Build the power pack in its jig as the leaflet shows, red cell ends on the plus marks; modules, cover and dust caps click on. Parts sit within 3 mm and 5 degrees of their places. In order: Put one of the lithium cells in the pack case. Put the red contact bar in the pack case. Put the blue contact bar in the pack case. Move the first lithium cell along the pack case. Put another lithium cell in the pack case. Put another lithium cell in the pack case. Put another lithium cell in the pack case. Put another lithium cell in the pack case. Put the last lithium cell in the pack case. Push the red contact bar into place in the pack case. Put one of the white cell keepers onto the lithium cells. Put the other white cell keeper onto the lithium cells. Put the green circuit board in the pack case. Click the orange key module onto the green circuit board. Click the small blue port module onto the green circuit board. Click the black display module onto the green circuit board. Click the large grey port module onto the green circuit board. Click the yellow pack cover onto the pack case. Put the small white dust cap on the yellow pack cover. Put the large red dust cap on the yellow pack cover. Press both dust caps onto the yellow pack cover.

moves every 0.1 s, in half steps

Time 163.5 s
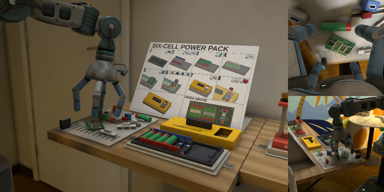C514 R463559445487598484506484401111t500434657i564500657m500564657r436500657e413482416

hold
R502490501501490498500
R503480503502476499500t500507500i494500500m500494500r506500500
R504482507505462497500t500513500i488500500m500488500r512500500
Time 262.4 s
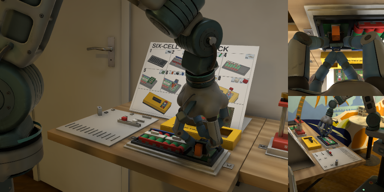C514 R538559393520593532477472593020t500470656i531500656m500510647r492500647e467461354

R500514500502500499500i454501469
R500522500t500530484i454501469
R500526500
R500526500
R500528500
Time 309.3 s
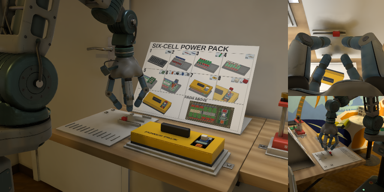C514 R487555451507599510479492597039t500471658i530500658m500529657r471500658e448459390

hold
R500500500
hold
R501502498
R500516500
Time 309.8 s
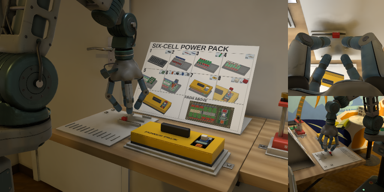C514 R487557451507599510479491597039t500471658i530500658m500529657r471500658e448459391

R500532500
R500534500
R500526500t500501500i498500500r501500500
R499514498t500504499i494500498m500496499r506500498
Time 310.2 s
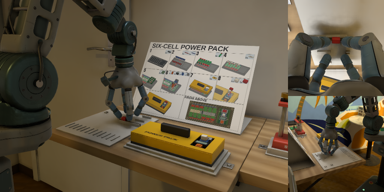C514 R487563451506599510479491597039t500471658i530500658m500529657r471500658e450460393

R499506498t500505500i494500500m500496501r505500500
R497504497t500505500r504500500
R497502497t500500501i501500500m500499500r499500500
Rt500501499i497500498m500497498r503500498
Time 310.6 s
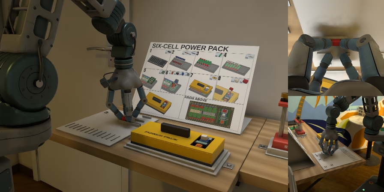C514 R487564451507599510479491597030t500476657i524500657m500526658r476500657e450460393

Rt500503498i492500496m500492496r507500497
R499502498t500504497i490500496m500492496r509500496
Rt500505498m500493497r507500497
hold
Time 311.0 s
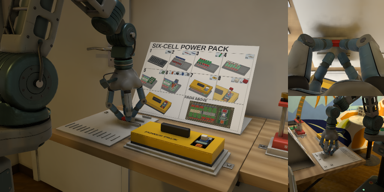C514 R487564450507599510479491597022t500477656i523500656m500518654r482500654e450460393

Rr502500500
hold
Rt500502500i495500499m500503502r497500502
Rt500500501i498500500m500506503r494500503
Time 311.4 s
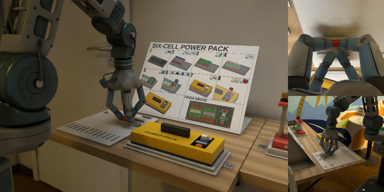C514 R487564451507599510479491597021t500477656i523500657m500517654r484500654e450460393

R500498500t500501500i496500499m500504502r496500502
R501486498t500502499i495500498m500501500r499500500
R504468495t500503498i493500497m500498499r502500499
R514450488t500502499i495500498m500500499r500500499
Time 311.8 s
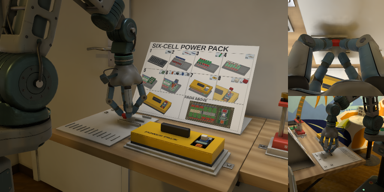C514 R487560450507599510479491597023t500476656i523500657m500519655r482500655e449460391

R526446477t500501500i497500499m500502501r498500501
R546452460i496500499m500501501r499500501
R563464444t500503499i495500498
R577480433500498500500t500504498i494500497m500498499r502500499
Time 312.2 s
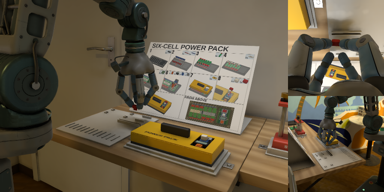C514 R498550440507599510479491597025t500476657i523500657m500520655r481500656e449458384

R580494428i496500498m500499499r501500499
R581500424i495500498m500498499r502500499
R581500426t500504498i493500497m500498499r502500499
R581500426t500505498i492500497m500497499r503500499
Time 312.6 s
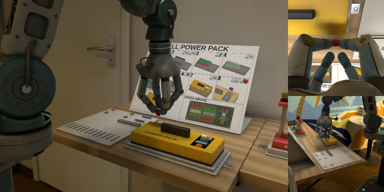C514 R513550427506599510478491597023t500477656i523500657m500519654r482500654e457459378

R581500426
R578500430501498498500m500498499r502500499
R572502434e545514470
R564502440
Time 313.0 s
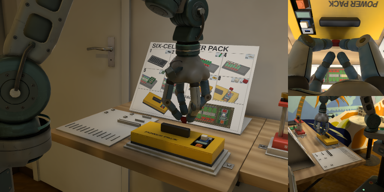C514 R532550410506599511477491597020t500477656i522500657m500516653r485500653e466462372

R556504446t500504498i494500497m500501500r499500500
R546508458t500502500i497500499m500504502r496500502
R540512466t500501500i498500499m500505502r495500502
R528516475
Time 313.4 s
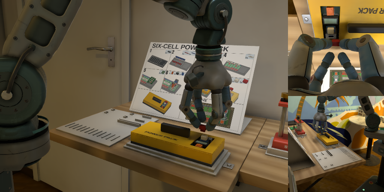C514 R540552402507599511477491597024t500476657i523500657m500519655r482500655e473465369

R517516484
R506510494
R502504499
hold
hold
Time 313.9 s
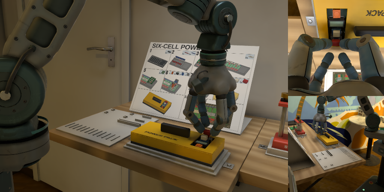C514 R543554400507599511477491597026t500476657i523500657m500521655r480500655e475466368

R501504502488498507500
R503508505479498514500
R502510509484498512500
R499508504t500503499i495499498m500499500r501500500
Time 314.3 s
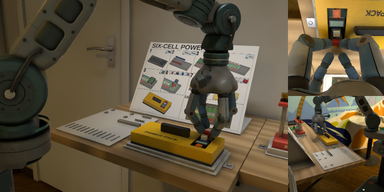C514 R543555401501600502476498597026t500476657i523500657m500521655r480500655e479469373

R500504500498500499500t500502499i497499499m500500501r500500501
R503502505501500498500i497499499r499500500
R501500502508500494500i497499499m500501500
R497498495516500490500i497499499
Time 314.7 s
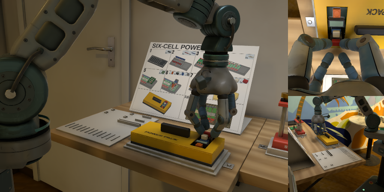C514 R543556401502600503476498597026t500476657i523500657m500521656r479500655e479469373

R496500493515500492500r501500500
R497502495510500495500t500503499i495499498m500499499
R498504499505500497500t500502499i496499498
Ri497499499m500500501r499500500
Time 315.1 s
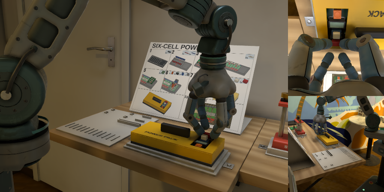C514 R543556400506599510476492597025t500476657i523500657m500521655r480500655e476466369

Ri498499499m500501501r499500500
Ri498499499
Rt500501500i498499499
R500500500i499500500
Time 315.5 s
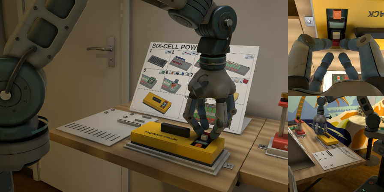C514 R543556400506599511476491597026t500476656i523500657m500521656r479500655e476466369

Rt500499500i501500500m500501500r499500500
Rt500498500i502500500m500502500r498500500
R501500502t500499500i500500499m500501500r499500500
Rt500498500i502500500m500502500r498500500
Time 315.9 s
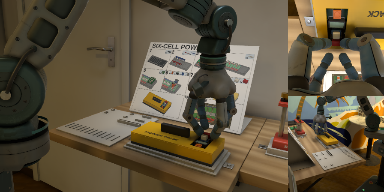C514 R543556400506599511476491597029t500474657i525500657m500523656r478500655e476467369

R501500502t500495500i506500500m500505500r494500500
Rt500494500i507500501m500507501r492500501
Rm500507502r493500502
Rt500498501m500505501
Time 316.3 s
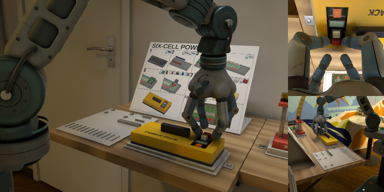C514 R543556401506599511476491597041t500469657i530500657m500529657r471500656e476467369

Ri503500501r497500501
Ri504500501
hold
Rt500499500i504500501
hold
R500500500i505500501
R500496500t500499501
R500492500t500499501
